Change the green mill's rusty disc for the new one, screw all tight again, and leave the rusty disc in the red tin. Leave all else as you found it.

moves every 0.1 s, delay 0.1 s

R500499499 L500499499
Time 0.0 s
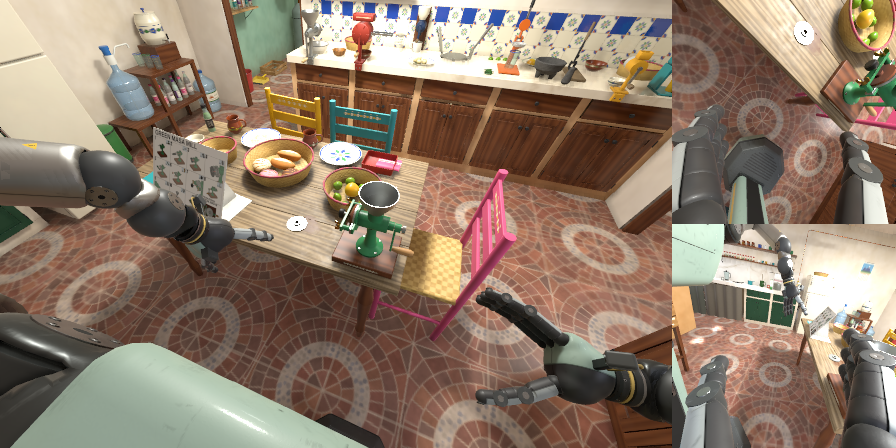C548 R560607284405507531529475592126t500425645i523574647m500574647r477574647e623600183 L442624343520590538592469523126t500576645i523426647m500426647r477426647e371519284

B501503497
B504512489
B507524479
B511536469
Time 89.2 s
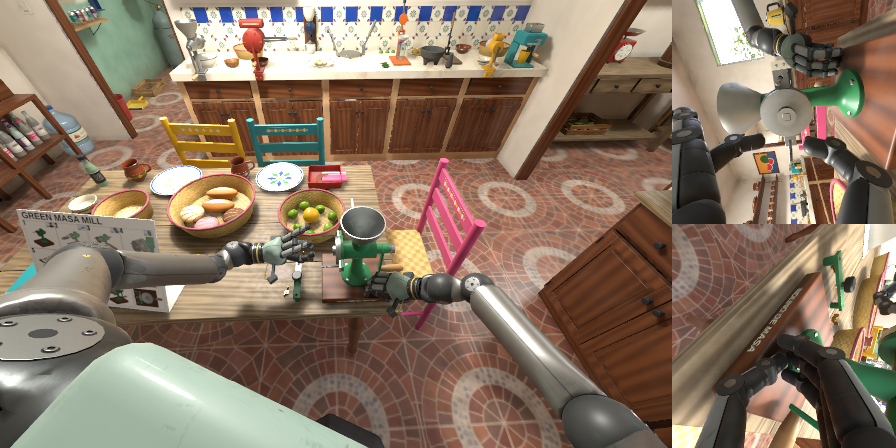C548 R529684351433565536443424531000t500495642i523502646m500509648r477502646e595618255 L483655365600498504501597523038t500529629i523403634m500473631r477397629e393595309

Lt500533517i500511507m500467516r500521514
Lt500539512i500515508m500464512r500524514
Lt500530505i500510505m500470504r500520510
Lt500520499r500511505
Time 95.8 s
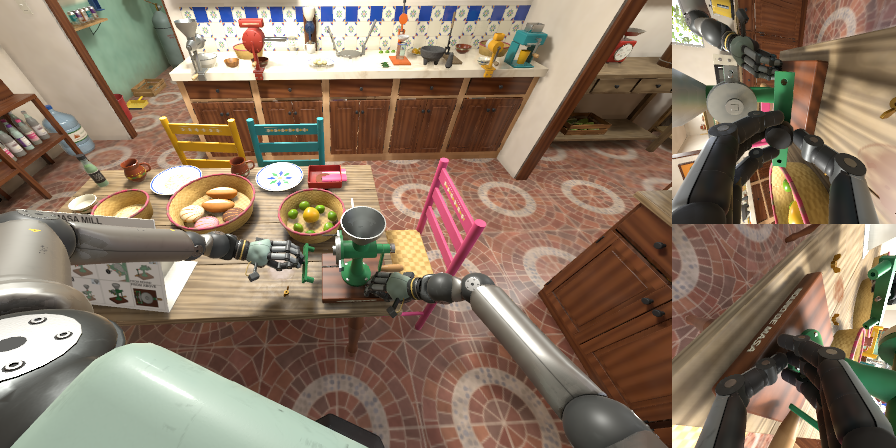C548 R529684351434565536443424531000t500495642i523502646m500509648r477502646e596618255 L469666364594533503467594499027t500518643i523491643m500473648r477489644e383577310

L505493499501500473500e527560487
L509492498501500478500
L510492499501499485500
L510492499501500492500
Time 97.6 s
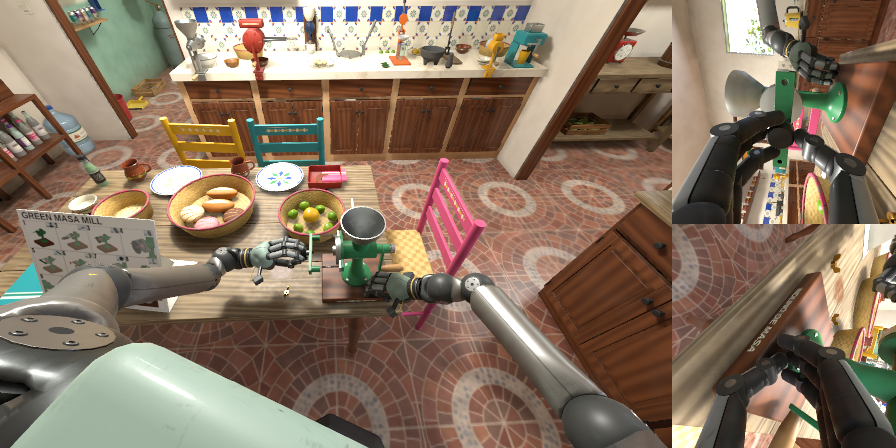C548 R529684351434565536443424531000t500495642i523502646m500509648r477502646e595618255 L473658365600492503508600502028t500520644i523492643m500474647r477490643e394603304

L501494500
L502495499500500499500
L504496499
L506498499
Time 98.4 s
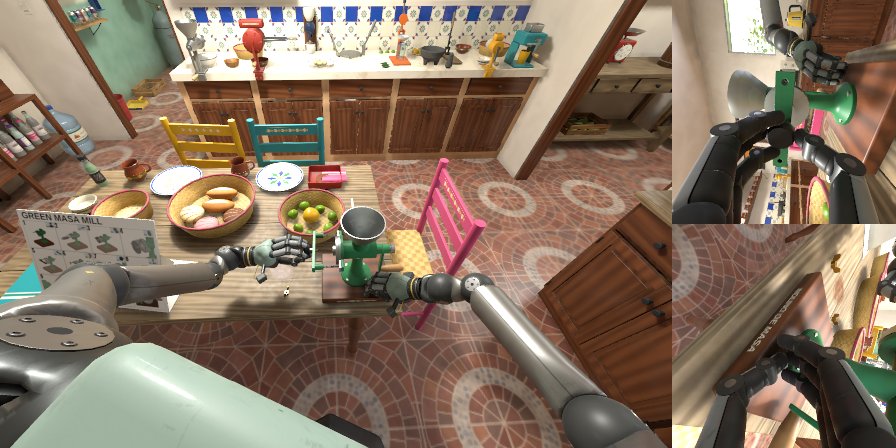C548 R529684351434565536443424531000t500495642i523502646m500509648r477502646e595618255 L476656365599491504509600502028t500520644i523492643m500474647r477490643e394602304

hold
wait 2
L504499499
L509499500
L515499500
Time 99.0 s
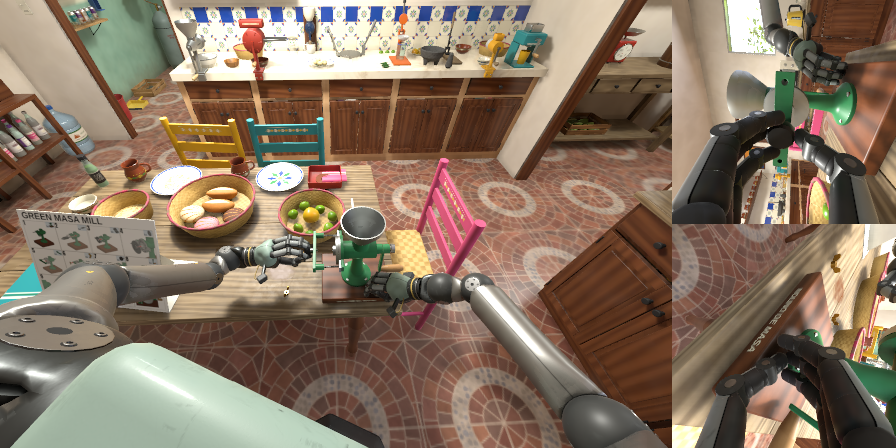C548 R529684351434565536443424531000t500495642i523502646m500509648r477502646e595618255 L477657365600491504509600502028t500520644i523492643m500474647r477490643e394602304

L520499500
L520499500t500485495r500501500
L518499500501500500500
L513499500
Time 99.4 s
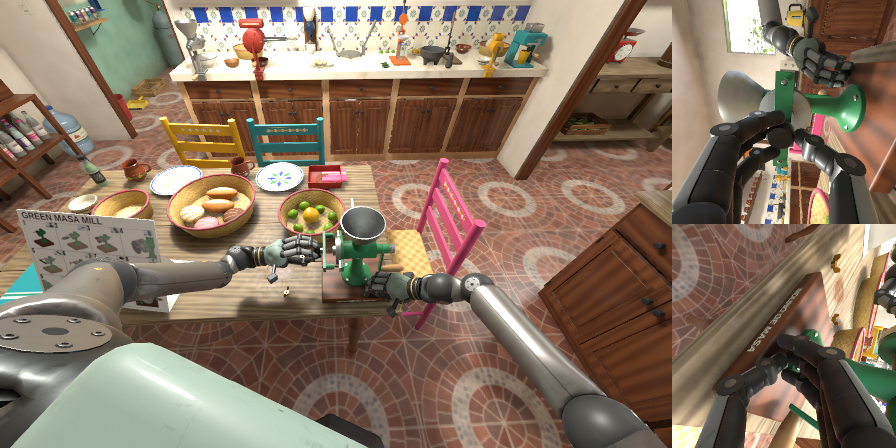C548 R528684351433565536443424531000t500495642i523502646m500509648r477502646e595618255 L484656365599491504509600502028t500520644i523492643m500474647r477490643e396603306

L508500499t500488496m500519494
Lt500496499m500506498r500499500
Lt500501500m500499500
Li500499500
Lt500501500i500498500r500499500
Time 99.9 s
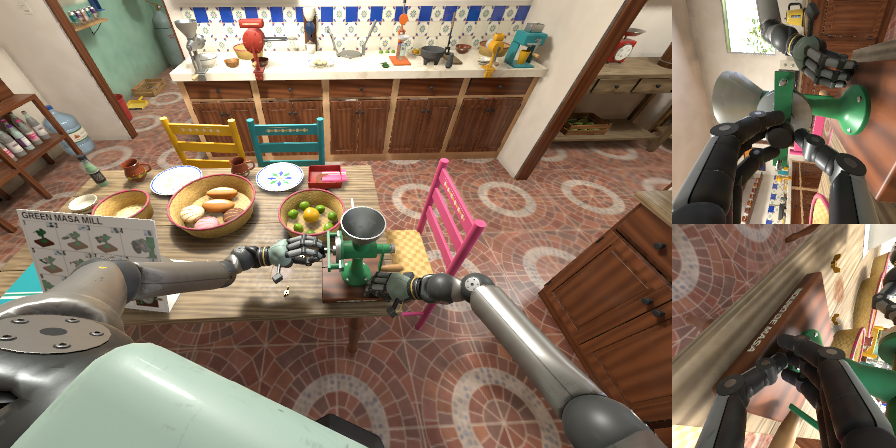C548 R529684351434565536443424531000t500495642i523502646m500509648r477502646e595618255 L487657365599490504509600503031t500521645i523492643m500472648r477489644e397603307

Lt500501500m500499500r500498500
Lt500503500i500496500m500498500r500496500
Lt500508500i500487502m500494500r500487502
Lt500510500i500483503m500494499r500481502
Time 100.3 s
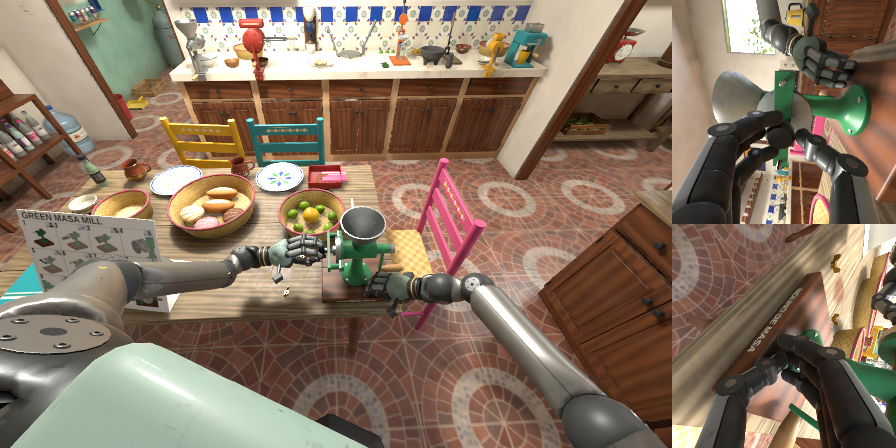C548 R529684351434565536443424531000t500495642i523502646m500509648r477502646e595618255 L487657365599490504510600503034t500523645i523489643m500471648r477487644e397603307

Lt500507500i500485503m500497499r500483502
Lm500500499r500492501
Rt500496501 Li500495501m500502500r500498501
Lm500503500
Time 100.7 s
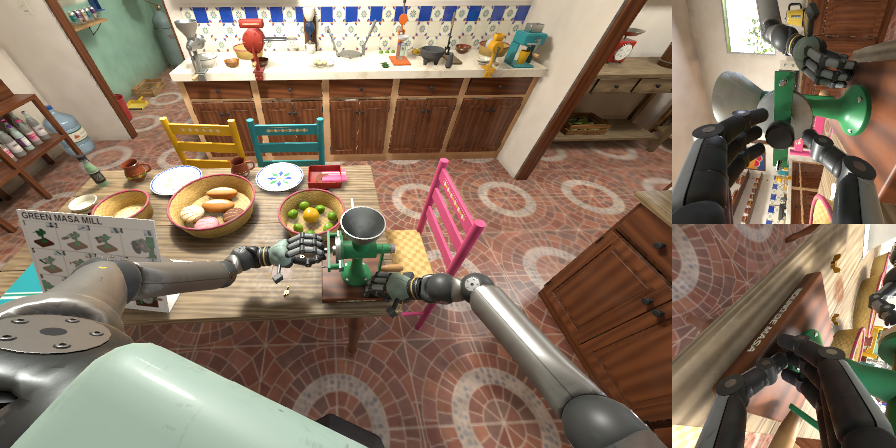C548 R528684351434565536443424531000t500495642i523502646m500509648r477502646e595618255 L487657365599490504510600503045t500530645i523473646m500467647r477470646e397603307

Lm500504500
Rm500497499
hold
hold
L497499500
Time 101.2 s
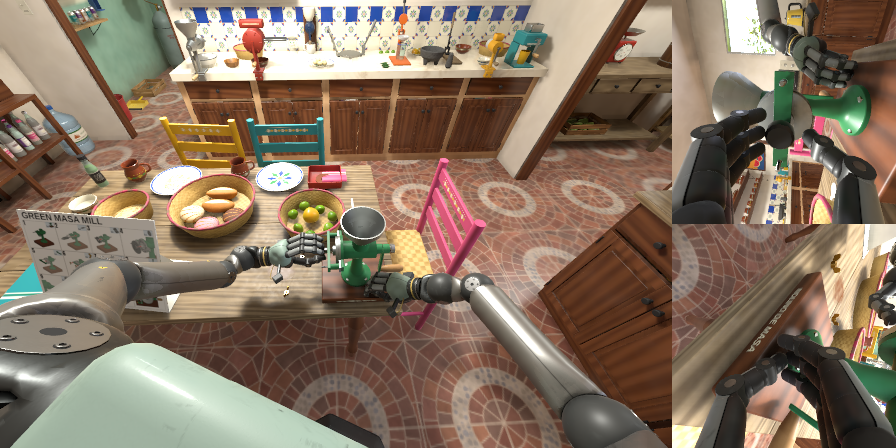C548 R528684351434565536443424531000t500495642i523502646m500509648r477502646e595618255 L487657365599490504509600503042t500531645i523472646m500471647r477471646e397603307

L491499500
L485500500500501503500
L482502502500501507500
L483503506501501513500
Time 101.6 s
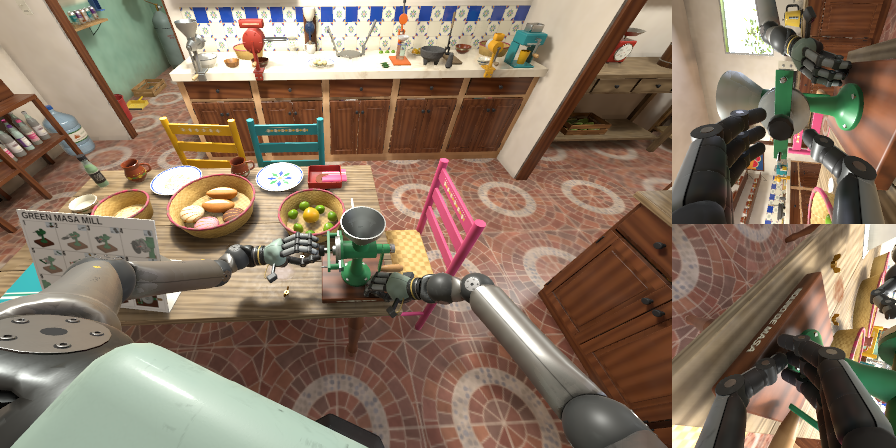C548 R528684351434565536443424531000t500495642i523502646m500509648r477502646e595618255 L482657366600494503506600503042t500531645i523472646m500471647r477471646e396602307

L486505509502502519500t500499500i500501500m500502500r500501500
L489507512502502524500t500495500i500505500m500505500r500505500
L492509512502502527500m500505500
Rm500496499 L494509512502503530500t500495500m500505500
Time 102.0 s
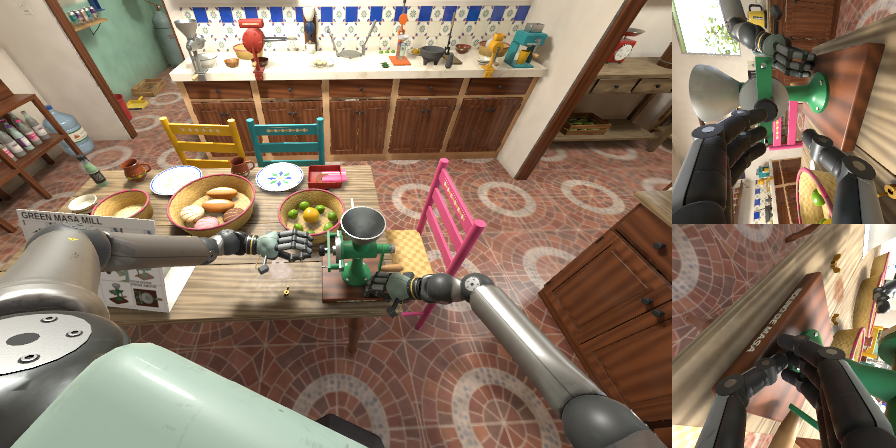C548 R529684351433565536443424531000t500495642i523502646m500509648r477502646e595618255 L477660370598522501478597505037t500529645i523474646m500474647r477473646e390587313

L495509513501504531500t500495500i500504500m500504500r500504500
Rt500497501 L495509514501503531500t500493498i500503499m500504499r500503499
L496510514502503531500t500499500i500501500m500501500r500500501
L497510513502503532500t500498500i500501500m500502500r500501500
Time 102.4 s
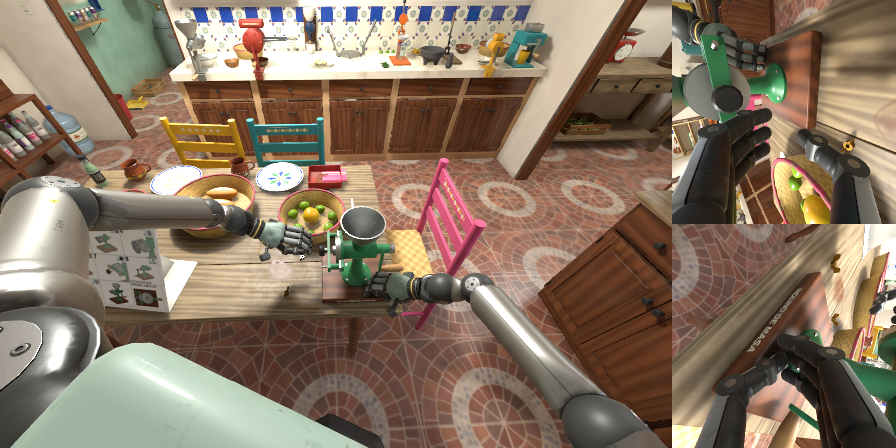C548 R529684351433565536443424531000t500495642i523502646m500508648r477502646e595618255 L474666376579562498439578510026t500523644i523478646m500478646r477478646e391570320

L497510514502503532500t500491497i500505499m500506499r500505499
L498509514502503531500t500501500i500499500m500501500r500501500
L498510514502503531500t500502501i500500501m500499500e546491527
L499512514502503530500i500498501e553497525
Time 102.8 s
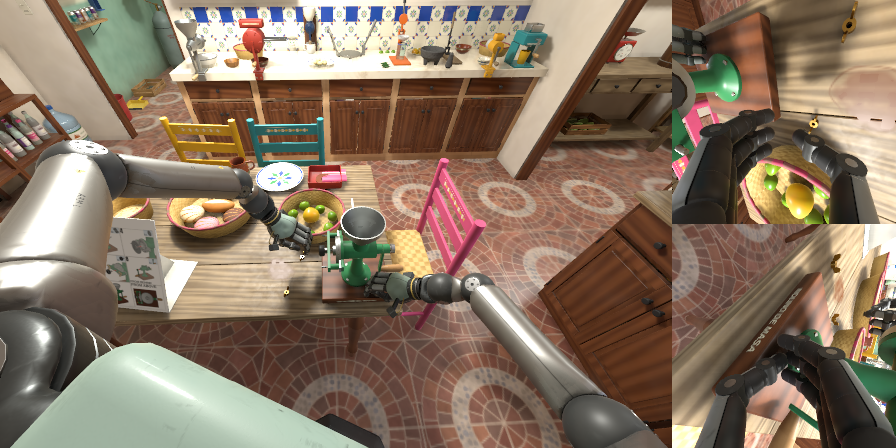C548 R529684351434565536443424531000t500495642i523502646m500508648r477502646e595618255 L471671381543590498411543515020t500519643i523480646m500481646r477480646e403560330

L500514513501503529500r500499500e559504521
L501517510501502524500e555512516
L502520506501501517500
L502518503501501510500
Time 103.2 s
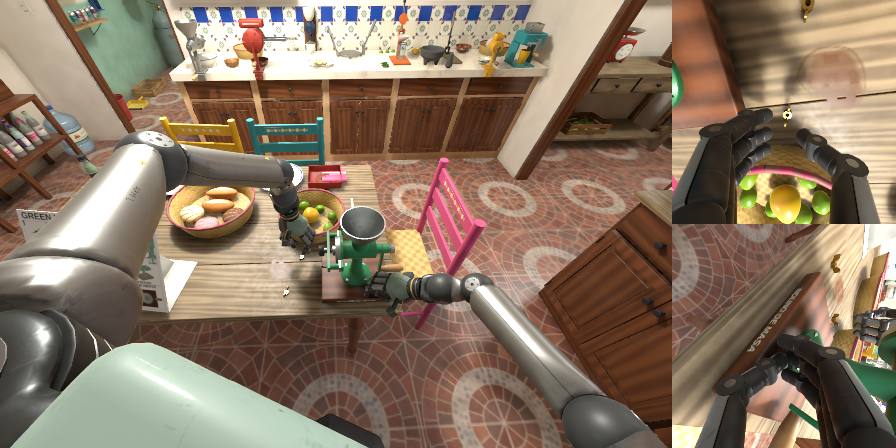C548 R528684351433565536443424531000t500495642i523502646m500508648r477502646e595618255 L469678387507600499402507520026t500523645i523478647m500479646r477478646e424561338

L501514500501500505500
L501508499
hold
hold
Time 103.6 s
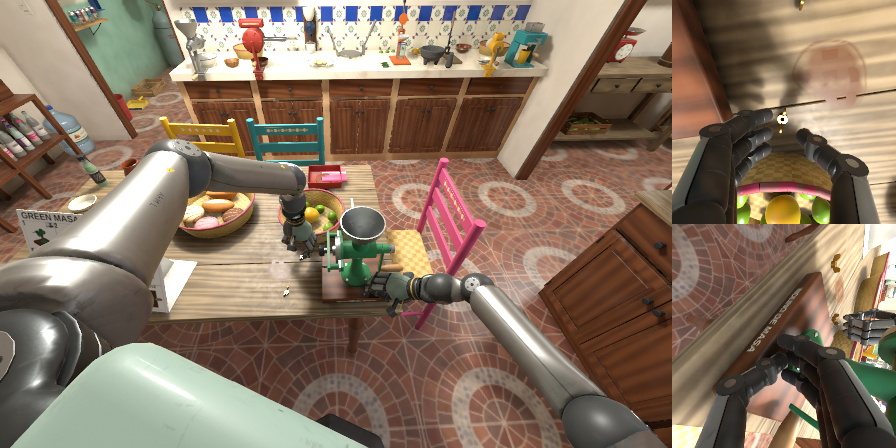C548 R528684351434565536443424531000t500495642i523502646m500508648r477502646e595618255 L469683387500600500402500520026t500523645i523478647m500479646r477478646e433565340

hold
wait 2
L501502499500503500500
L501505499500505500500
L501509498500506500500
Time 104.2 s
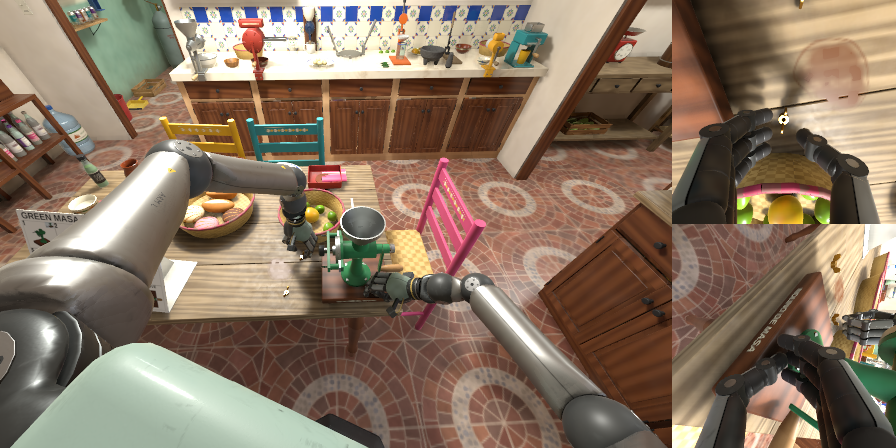C548 R528684351434565536443424531000t500495642i523502646m500508648r477502646e595618255 L469684387500600500403500523026t500523645i523478647m500479646r477478646e433566340

L501512498500506500500e505515499
L501514498500505500500
L500515499500504500500
L501511499
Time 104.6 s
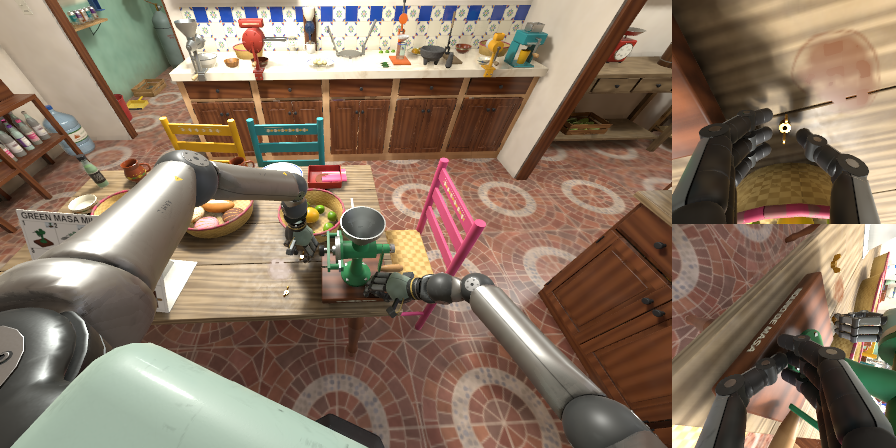C548 R528684351434565536443424531000t500495642i523502646m500508648r477502646e595618255 L470690387500600500405500530026t500523645i523478647m500479646r477478646e434570339

L501507499t500498500i500502500m500501500r500501500
Lt500495500i500505500m500505500r500505500
Lm500508500r500508500
Lt500495500i500505500m500504500r500509500
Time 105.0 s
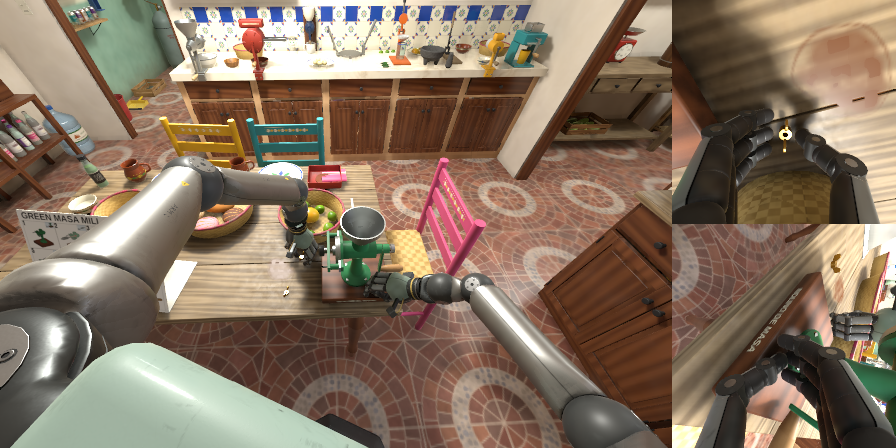C548 R528684351433565536443424531000t500495642i523502646m500508648r477502646e595618255 L470693387500600500405500531022t500521645i523481647m500481646r477480646e436573339

Lt500495500i500505500m500505500r500504500
Lt500495500i500505500m500504500r500504500
Lt500499500i500501500m500501500r500501500
Lt500496498i500502499m500502499r500502499
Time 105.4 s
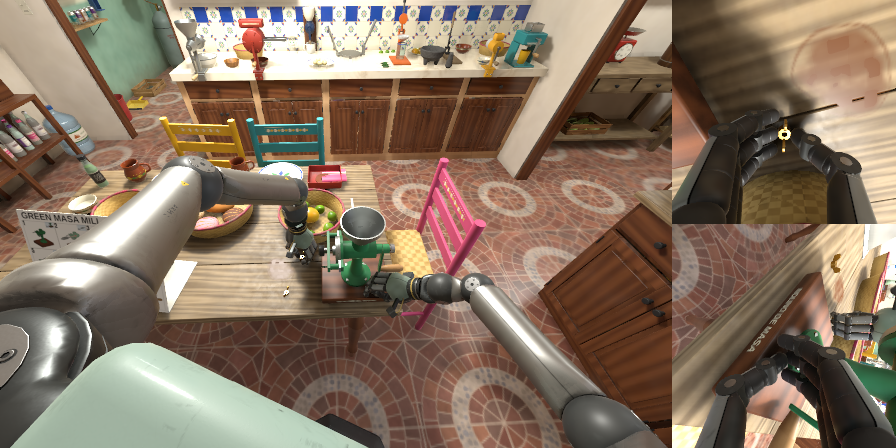C548 R528684351434565536443424531000t500495642i523502646m500508648r477502646e595618255 L470692387500600500405500531012t500516645i523486647m500486647r477487646e436573339

Lt500492496i500503498m500504498r500504498
Lt500490496i500504498m500505498r500505498
Lm500506498
L501496499t500493498m500508498
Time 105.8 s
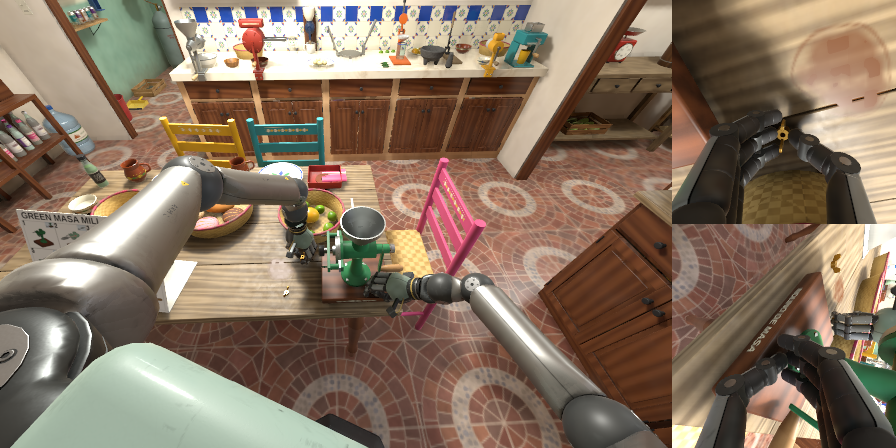C548 R528684351434565536443424531000t500495642i523502646m500508648r477502646e595618255 L470692387500600500405500531010t500513643i523489645m500485647r477491645e436573339

L501492499i500502500m500510497r500502500
L500486499499499497500
L500483499499498493500r500503499
L500480498498498486500t500493497i500503499r500503499
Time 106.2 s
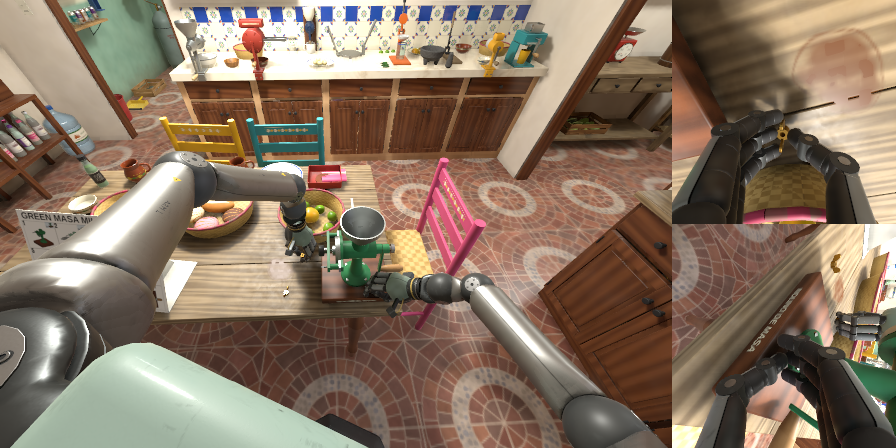C548 R528684351433565536443424531000t500495642i523502646m500508648r477502646e595618255 L470688386503600499405503530010t500513644i523490645m500485647r477491645e433570339

L501479496497497479500
L501480495496496475500
L501481495495495471500
L502481496496495469500
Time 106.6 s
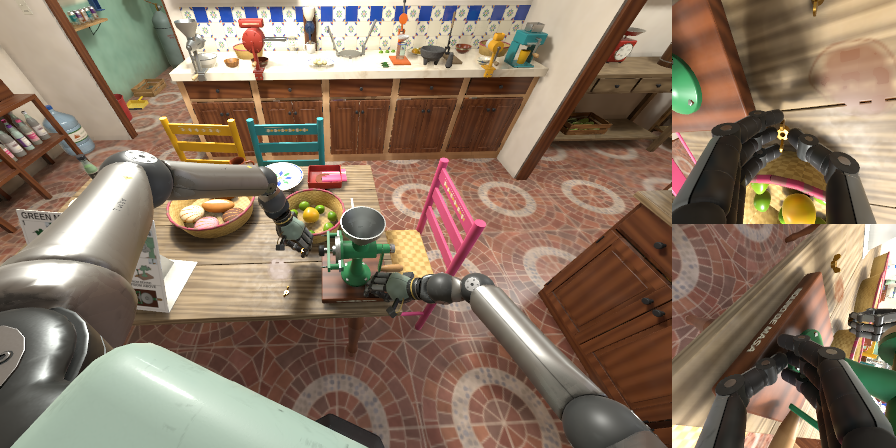C548 R528684351434565536443424531000t500495642i523502646m500508648r477502646e595618255 L471679385534594496409534525010t500513644i523490645m500485647r477492645e416568335

L502481496496495470500
L502481495496495470500
L503482495496495469500
L503482495496495469500
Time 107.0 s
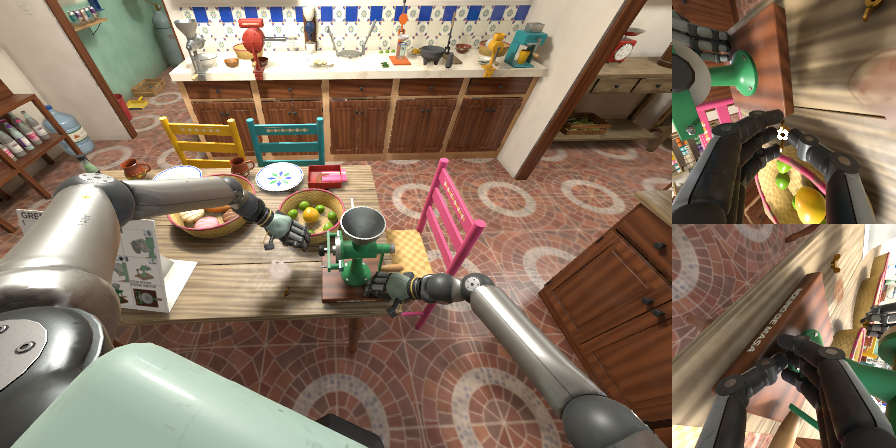C548 R528684351433565536443424531000t500495642i523502646m500508648r477502646e595618255 L473671384571570495431571515010t500513644i523490645m500485647r477492645e401573326

L503482496496495469500
L504482495496495469500
L504483494495495469500
L507484495496496472500
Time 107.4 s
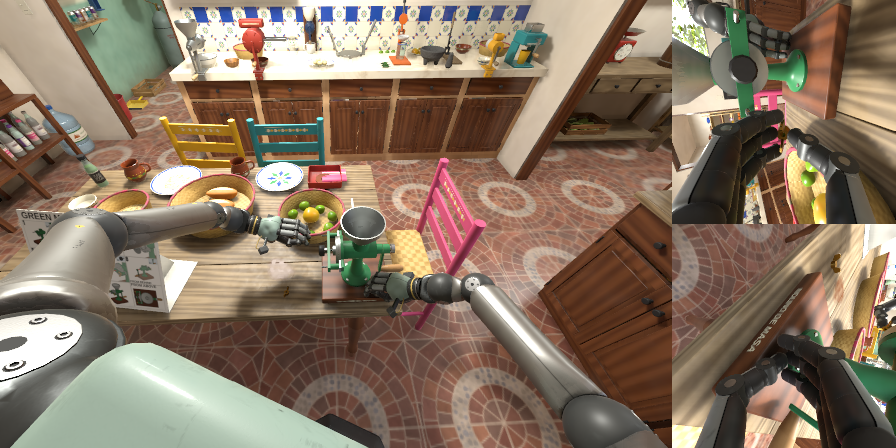C548 R529684351434565536443424531000t500495642i523502646m500508648r477502646e596618255 L475662382595532498468594507010t500513644i523490645m500485647r477492645e396584318

L510485495497496476500
L513486496498497483500t500493498m500510496
L514488497498498490500
L513491499499499495500
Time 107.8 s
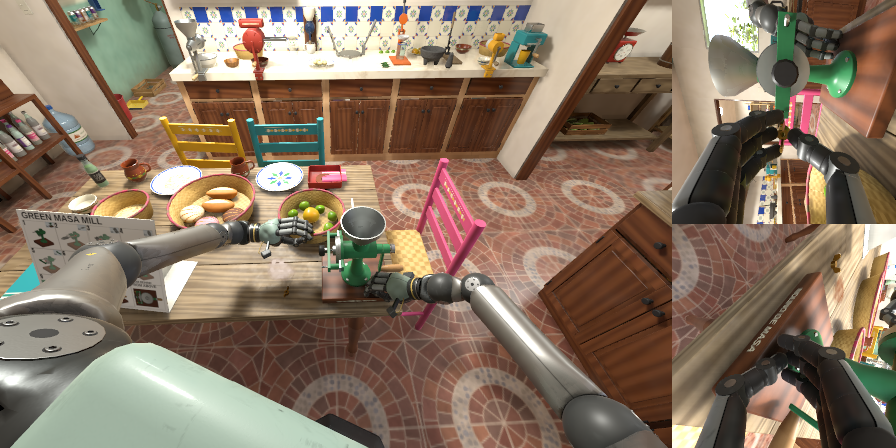C548 R529684351434565536443424531000t500495642i523502646m500508648r477502646e595618255 L478655381600503501497600502010t500513644i523490645m500486647r477492645e398598312

L510495499
L506497499
hold
hold
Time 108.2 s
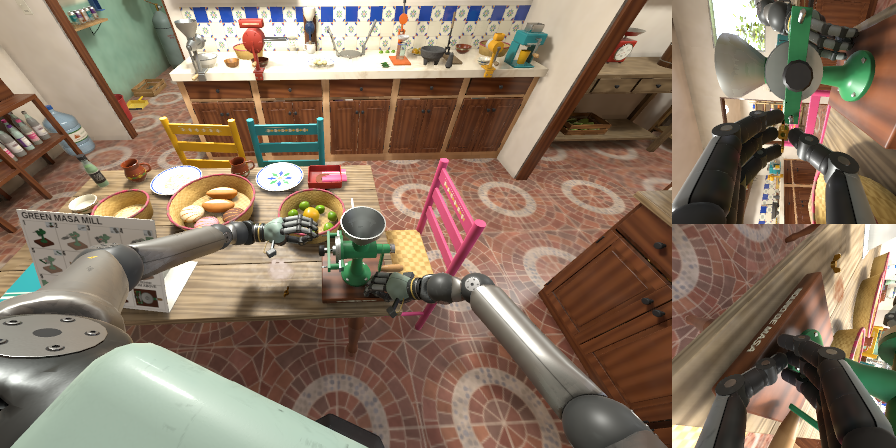C548 R528684351434565536443424531000t500495642i523502646m500508648r477502646e595618255 L482653381600500502500600501010t500514645i523491645m500486647r477493645e398599311

hold
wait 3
L501500499
L502502498500499499500
L503504497500499498500
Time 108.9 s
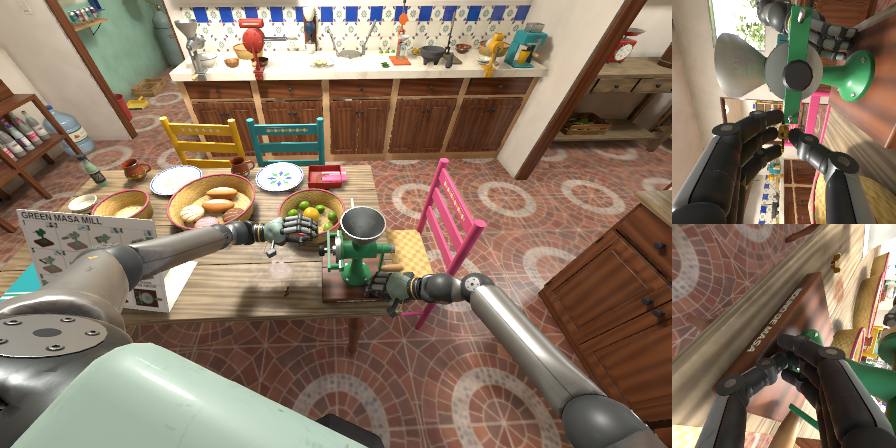C548 R529684351434565536443424531000t500495642i523502646m500508648r477502646e595618255 L482653381600500502500600501010t500514645i523491645m500486647r477493645e398599311

Rm500496498 L504504497500499498500
L504504497500499499500
L504504497500499499500
L504502497500499499500
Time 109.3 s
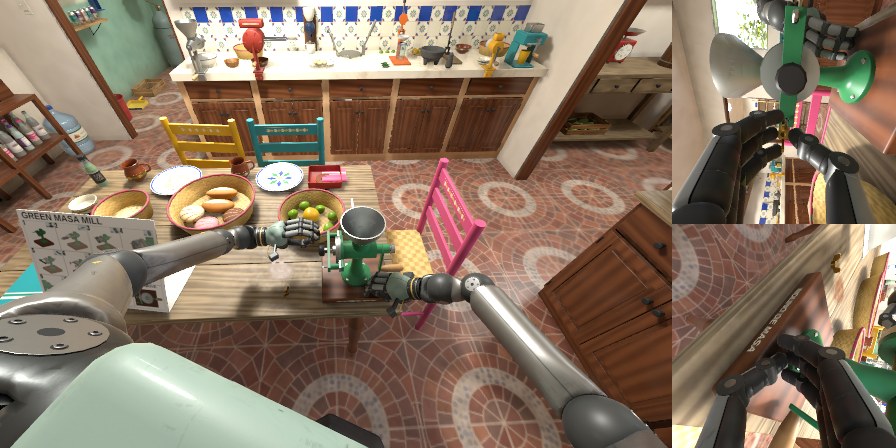C548 R528684351434565536443424531000t500495642i523502646m500508648r477502646e595618255 L483655380600498504502600501010t500514645i523491645m500486647r477493645e399602310

L505501498
L506500499
L507499500
L507499500
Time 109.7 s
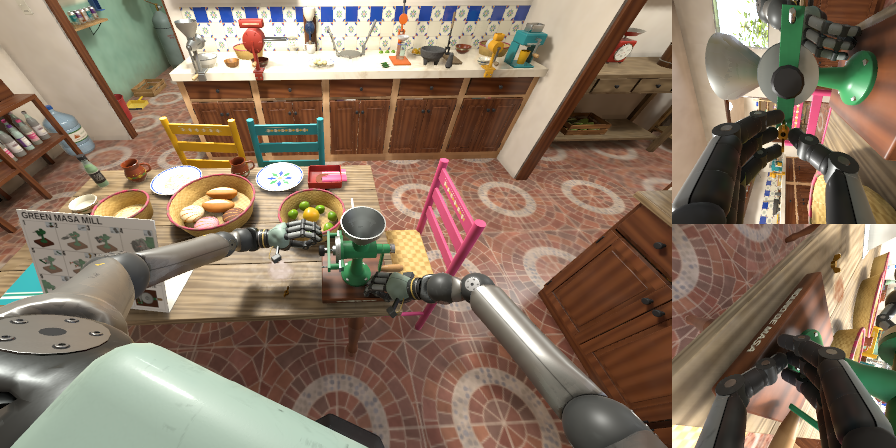C548 R529684351434565536443424531000t500495642i523502646m500508648r477502646e595618255 L485655380600497504503600501010t500514645i523491645m500486646r477493645e400603310

L507499500
L507499500
L507500500
L505500500
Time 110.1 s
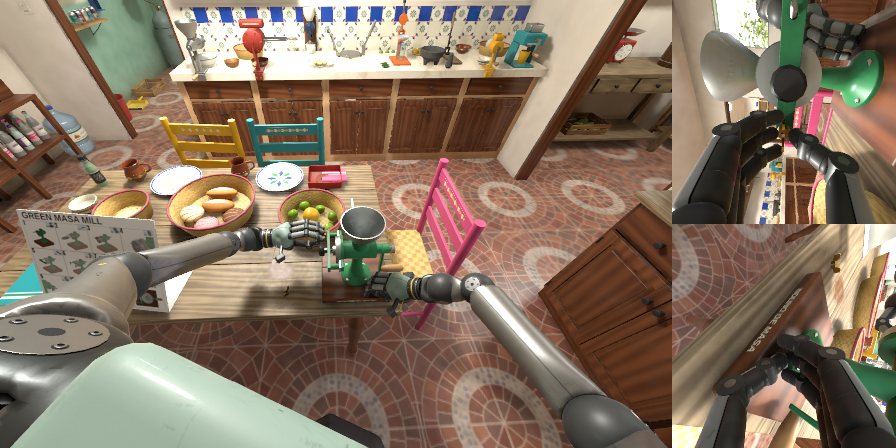C548 R529684351434565536443424531000t500495642i523502646m500508648r477502646e595618255 L487655380600497504503600501010t500514645i523491645m500486646r477493645e401603310

L500499499
Rm500497499
hold
Rt500496501
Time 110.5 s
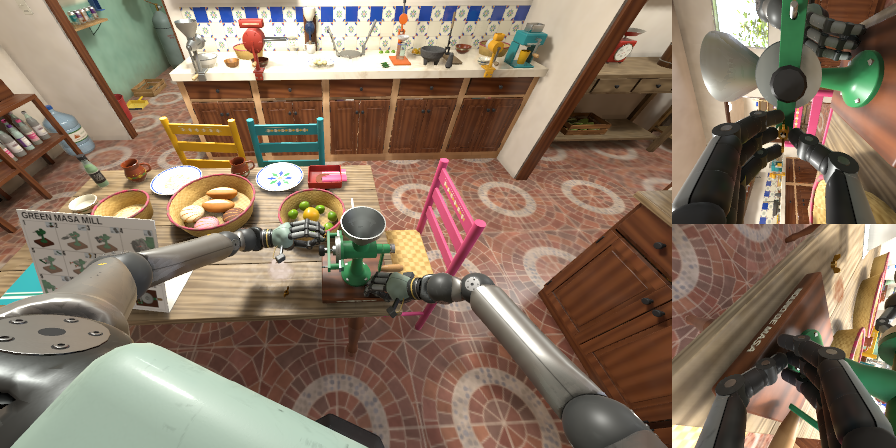C548 R529684351434565536443424531000t500495642i523502646m500509648r477502646e595618255 L487655380600497504503600501011t500514645i523491645m500486647r477493645e401603310

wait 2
Lt500495498m500507498r500501500
Lt500499500i500501500m500502500r500501500
Lt500501500i500499500m500499500r500499500
hold
Lt500501500i500498500m500499500r500498500
Lt500501500i500498500m500499500r500498500
Lt500504500i500496500m500496500r500496500
Lt500508500i500491501m500493500r500490501
Lt500510499i500489501m500491499r500487501
Lt500507500i500490502m500494500r500488502
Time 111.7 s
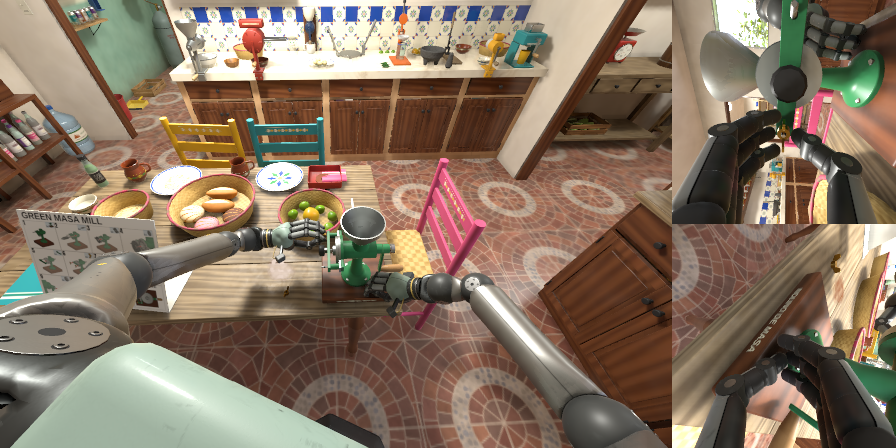C548 R528684351434565536443424531000t500495642i523502646m500509648r477502646e595618255 L487655380600497504503600501019t500518645i523486645m500482647r477488645e401603310

Rm500496499 Li500494501m500497500
hold
Rt500497501
L500500499i500499500r500499500
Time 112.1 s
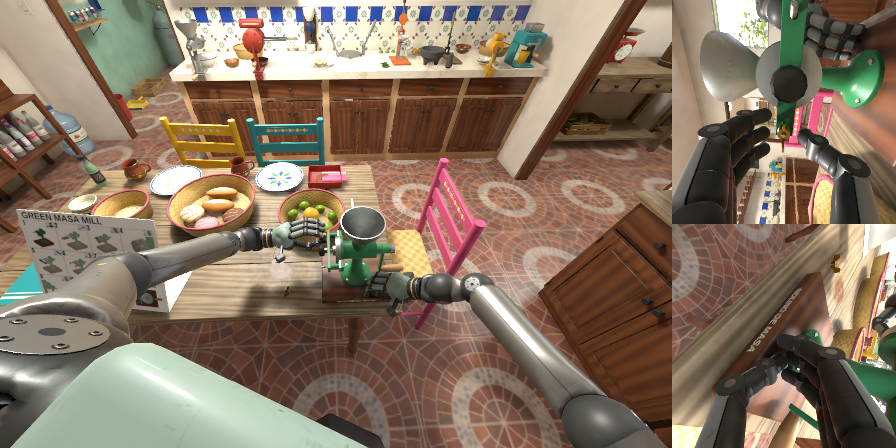C548 R528684351434565536443424531000t500495642i523502646m500508648r477502646e595618255 L487655380600497504503600501031t500525645i523477647m500476647r477477647e401603310

L499499499
L498498499500500501500
L496497500500501502500
L495496499499501502500
L496494502499501502500
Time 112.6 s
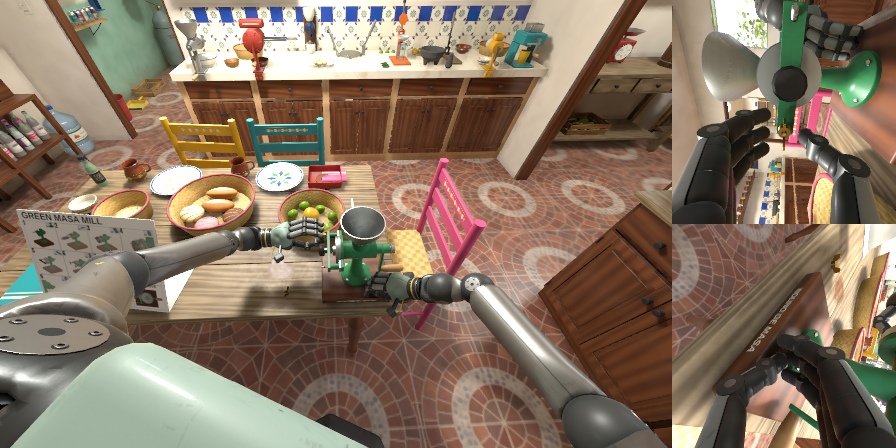C548 R528684351434565536443424531000t500495642i523502646m500508648r477502646e595618255 L486655380600498504502600501031t500525645i523476647m500476647r477476647e400602310

L498491510
L500486515
L501481508
L501478498
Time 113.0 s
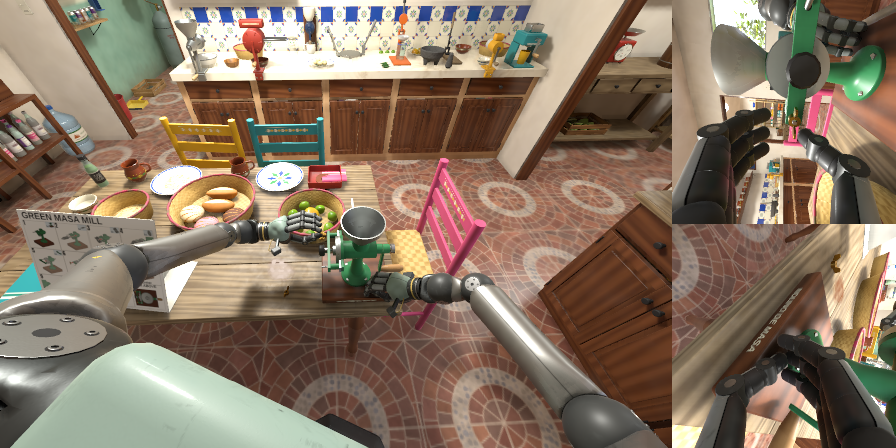C548 R529684351434565536443424531000t500495642i523502646m500508648r477502646e595618255 L485651383600500503500600500032t500525645i523476647m500476647r477476647e400599312

L501481486
L501490479
L502502477t500497499
L502514481
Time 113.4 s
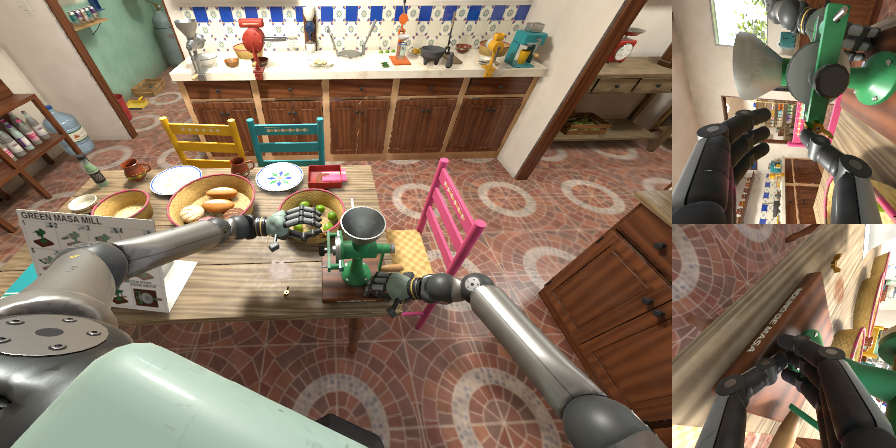C548 R529684351434565536443424531000t500495642i523502646m500508648r477502646e596618255 L485644380600500503500600500033t500527645i523476647m500476647r477476647e393596309

L502522492
L502522504
L501515515
L500506521t500504501
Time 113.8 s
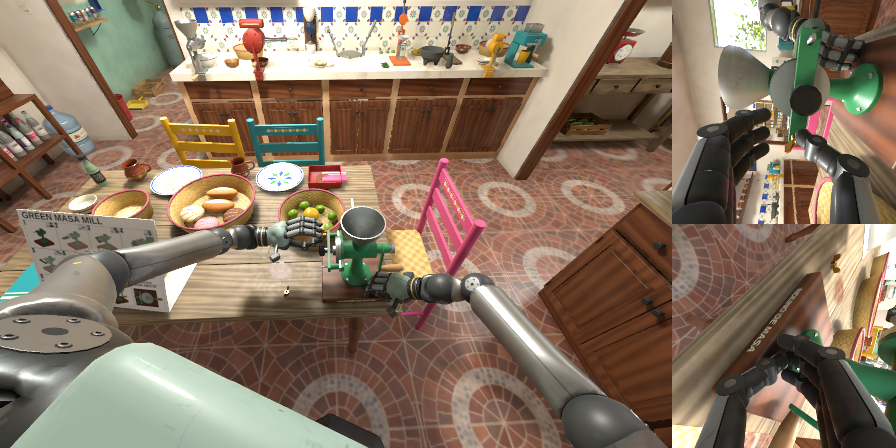C548 R529684351433565536443424531000t500495642i523502646m500508648r477502646e595618256 L485651377600500503500600500028t500522644i523476647m500476647r477476647e395599309

L500492521t500504501
L501482514t500503501
L501477502t500502500
L501479490
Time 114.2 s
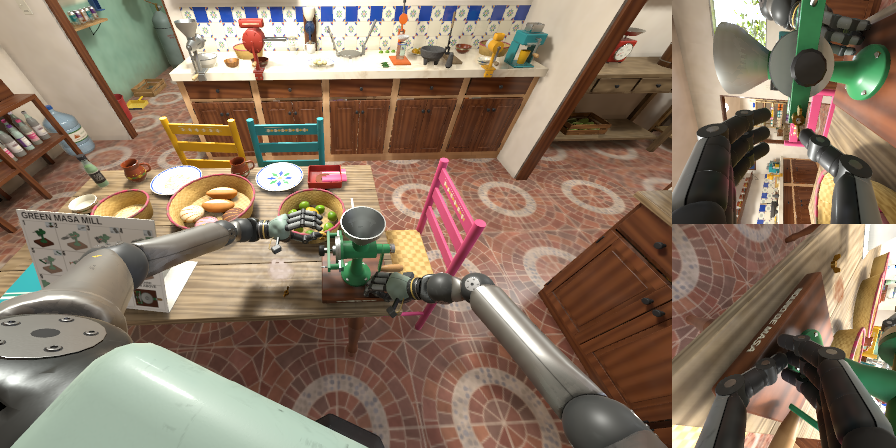C548 R528684351434565536443424531000t500495642i523502646m500508648r477502646e595618255 L485650384600500503500600500034t500527645i523476647m500476647r477476647e400599312

L501487481t500498500
L502499477t500496499
L503511479t500495499
L503520485t500496499
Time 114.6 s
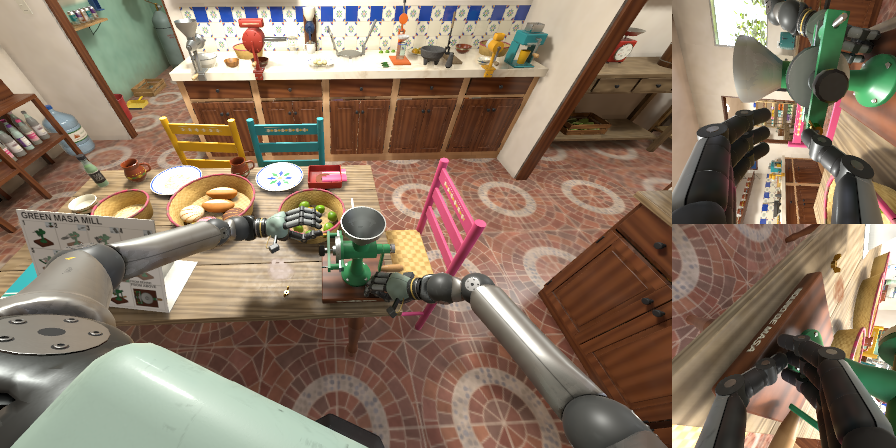C548 R529684351434565536443424531000t500495642i523502646m500508648r477502646e596618255 L485645379600500504500600501035t500528645i523476647m500476647r477476647e392596308

Rm500496498 L502522500t500499500
L501519512
L501509520t500503501
L500497522t500504502
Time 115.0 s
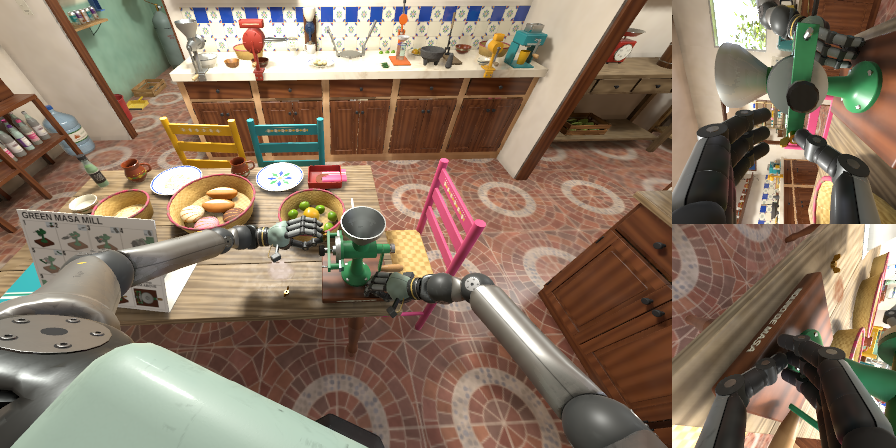C548 R529684351433565536443424531000t500495642i523502646m500508648r477502646e595618256 L486652378600500503500600500028t500522644i523476647m500476647r477476647e397600309

L500485517t500504502
L501479507t500502501
L501478494
L502484483
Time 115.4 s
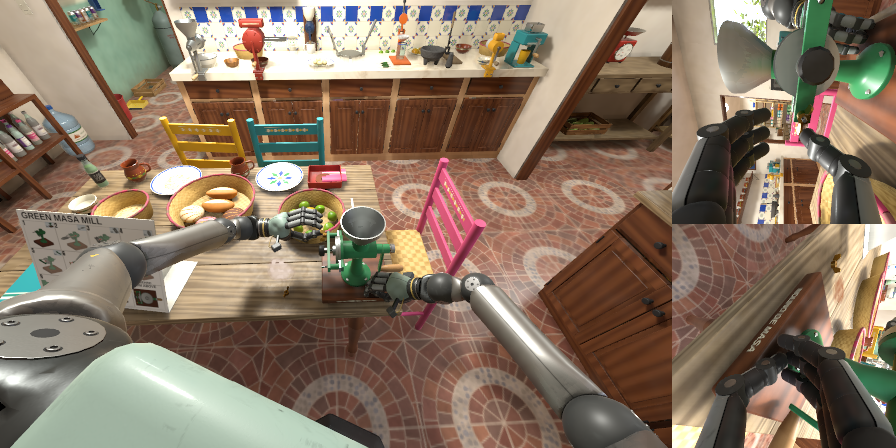C548 R528684351434565536443424531000t500495642i523502646m500508648r477502646e595618255 L485648384600500503500600500034t500528646i523476647m500476647r477476647e399598312

L502496477t500497499
L502508478
L502518484t500497499
L501523496
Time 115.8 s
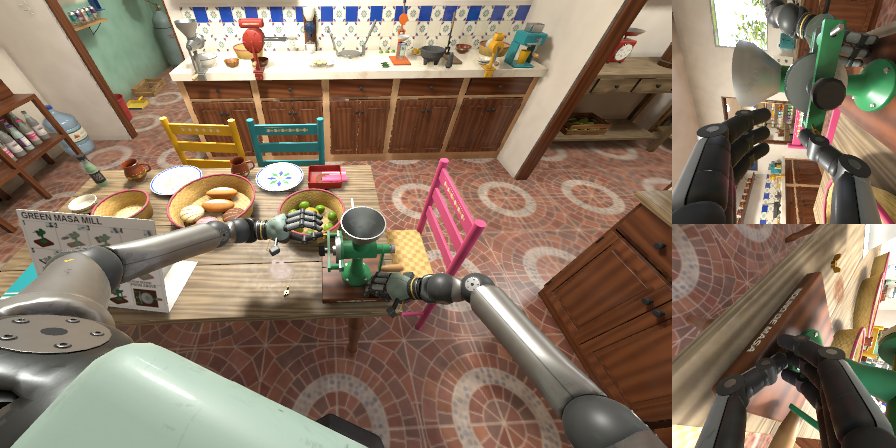C548 R529684351434565536443424531000t500495642i523502646m500508648r477502646e596618255 L486645377600500503500600500031t500525645i523476647m500476647r477476647e392597308

L501521509
L501512518t500503500
L501500521t500504501
Rt500496501m500497499 L501488519t500504501
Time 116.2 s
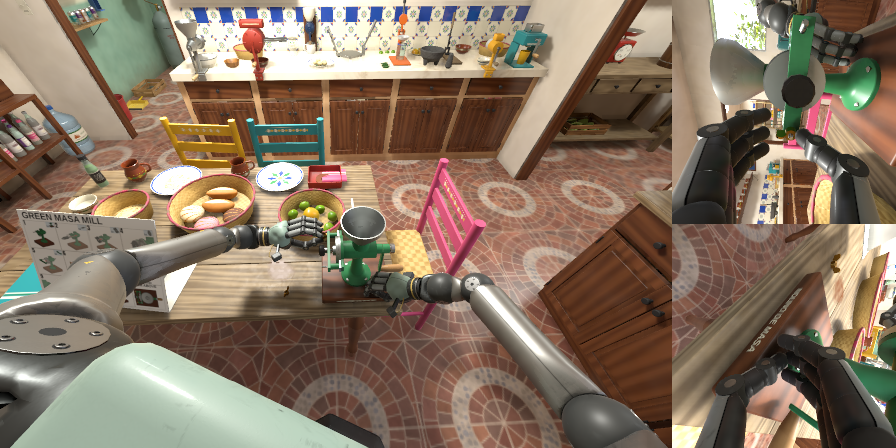C548 R529684351433565536443424531000t500495642i523502646m500508648r477502646e595618256 L486653379600500503500600500029t500523644i523476647m500476647r477476647e398601310

L501480510
L500477498
L501482486
L501491479t500497499
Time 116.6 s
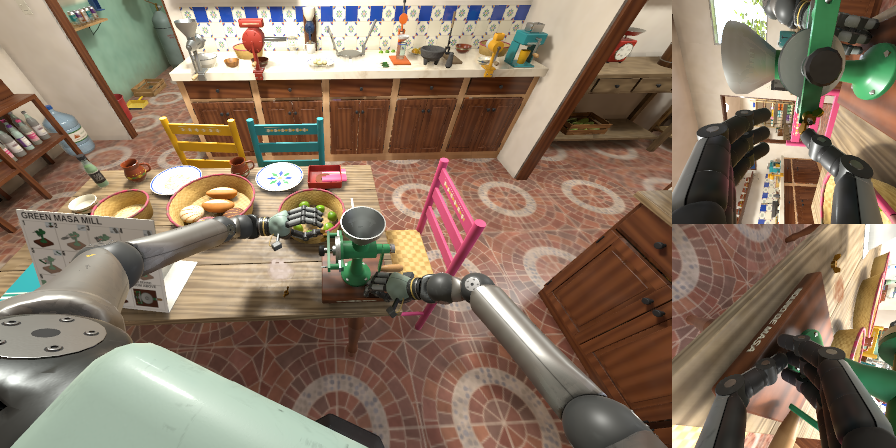C548 R528684351434565536443424531000t500495642i523502646m500509648r477502646e595618255 L486647383600500503500600500036t500529646i523476647m500476647r477476647e397598311

L502504477t500496499
L502515481t500496499
L502522492
L502522505
